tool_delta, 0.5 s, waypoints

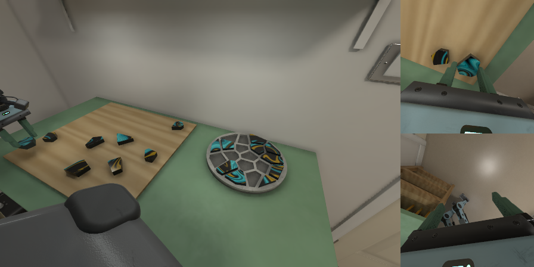R 459 278 -254, -1 100 0, 34 0 -94, 110. L -623 350 418, 0 100 0, -18 0 -98, 47. Base. Head 40 38. Camera 421, 0 61 79, 100 0 0

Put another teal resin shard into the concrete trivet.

R500500500 L693484488499500488492 B500500500
